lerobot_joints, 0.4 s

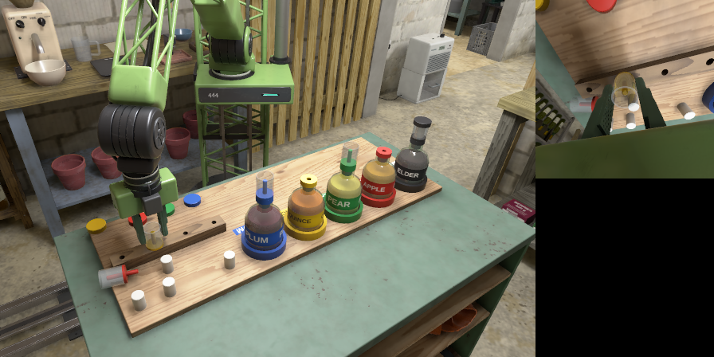R joints 10 48 88 0 44 -39, 941 -150 60, -1 0 -100, -49 87 0, 34. Torso joints 649. Base. Camera 1564 29 638, -82 6 -58, 6 100 2
{"j1.pos": 9.7, "j2.pos": 48.2, "j3.pos": 88.4, "j4.pos": -0.1, "j5.pos": 43.7, "j6.pos": -38.8, "grip.pos": 33, "t1.pos": 648.8, "forward.pos": 0.0, "left.pos": 0.0, "turn_left.pos": 0.0}

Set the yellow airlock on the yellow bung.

{"j1.pos": 9.7, "j2.pos": 47.8, "j3.pos": 88.3, "j4.pos": -0.1, "j5.pos": 44.3, "j6.pos": -38.9, "grip.pos": 0, "t1.pos": 648.9, "forward.pos": -0.1, "left.pos": 0.1, "turn_left.pos": 0.0}
